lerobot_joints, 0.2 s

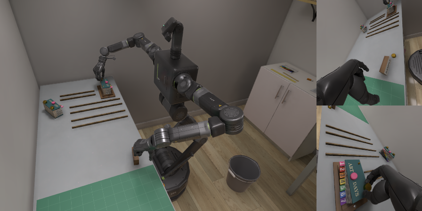R joints 53 90 -71 83 128 -53 -69, 375 -524 922, -1 0 -100, 72 70 -1, 18, tips 15 29 124, 23 60 125, 6 63 125, -10 42 56, -22 42 51. L joints 43 100 -59 118 115 -42 -44, 327 377 967, 0 0 -100, -64 77 0, 52, tips 15 -1 124, 15 -93 125, 6 -44 74, -9 -40 66, -21 -39 60. Torso joints 337. Base. Camera 567 1018 1811, -34 -72 -61, -92 39 6
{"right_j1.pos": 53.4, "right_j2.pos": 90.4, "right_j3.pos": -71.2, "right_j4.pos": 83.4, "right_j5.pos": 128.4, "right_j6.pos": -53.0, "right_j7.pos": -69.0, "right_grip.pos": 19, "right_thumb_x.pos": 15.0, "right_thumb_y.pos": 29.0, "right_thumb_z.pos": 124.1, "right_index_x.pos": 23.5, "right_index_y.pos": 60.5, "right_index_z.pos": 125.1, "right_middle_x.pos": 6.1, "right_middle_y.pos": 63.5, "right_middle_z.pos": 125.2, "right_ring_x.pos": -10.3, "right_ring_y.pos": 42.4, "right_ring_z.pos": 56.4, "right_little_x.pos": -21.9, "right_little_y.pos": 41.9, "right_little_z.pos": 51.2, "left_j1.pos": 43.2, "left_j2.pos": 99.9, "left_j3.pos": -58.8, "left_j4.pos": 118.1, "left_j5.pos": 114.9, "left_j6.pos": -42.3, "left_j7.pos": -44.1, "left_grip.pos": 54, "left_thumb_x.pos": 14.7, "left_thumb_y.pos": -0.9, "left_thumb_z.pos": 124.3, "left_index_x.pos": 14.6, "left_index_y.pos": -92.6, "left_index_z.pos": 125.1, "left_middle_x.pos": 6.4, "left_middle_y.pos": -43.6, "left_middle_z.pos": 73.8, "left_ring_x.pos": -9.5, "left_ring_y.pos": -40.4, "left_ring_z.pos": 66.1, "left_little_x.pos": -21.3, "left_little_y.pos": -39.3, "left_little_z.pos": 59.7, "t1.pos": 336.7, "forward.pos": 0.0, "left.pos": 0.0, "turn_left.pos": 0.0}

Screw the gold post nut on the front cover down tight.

{"right_j1.pos": 49.8, "right_j2.pos": 95.7, "right_j3.pos": -71.6, "right_j4.pos": 93.5, "right_j5.pos": 118.9, "right_j6.pos": -36.2, "right_j7.pos": -43.1, "right_grip.pos": 3, "right_thumb_x.pos": 16.1, "right_thumb_y.pos": 40.4, "right_thumb_z.pos": 121.2, "right_index_x.pos": 22.5, "right_index_y.pos": 55.3, "right_index_z.pos": 123.5, "right_middle_x.pos": 5.9, "right_middle_y.pos": 57.2, "right_middle_z.pos": 123.2, "right_ring_x.pos": -10.7, "right_ring_y.pos": 42.5, "right_ring_z.pos": 56.1, "right_little_x.pos": -21.4, "right_little_y.pos": 41.2, "right_little_z.pos": 51.3, "left_j1.pos": 43.2, "left_j2.pos": 99.9, "left_j3.pos": -58.7, "left_j4.pos": 118.2, "left_j5.pos": 114.7, "left_j6.pos": -42.3, "left_j7.pos": -43.9, "left_grip.pos": 55, "left_thumb_x.pos": 15.0, "left_thumb_y.pos": -0.4, "left_thumb_z.pos": 124.4, "left_index_x.pos": 14.6, "left_index_y.pos": -92.6, "left_index_z.pos": 125.1, "left_middle_x.pos": 6.4, "left_middle_y.pos": -43.6, "left_middle_z.pos": 73.9, "left_ring_x.pos": -9.5, "left_ring_y.pos": -40.4, "left_ring_z.pos": 66.2, "left_little_x.pos": -21.1, "left_little_y.pos": -39.3, "left_little_z.pos": 59.8, "t1.pos": 336.7, "forward.pos": 0.0, "left.pos": 0.0, "turn_left.pos": 0.0}
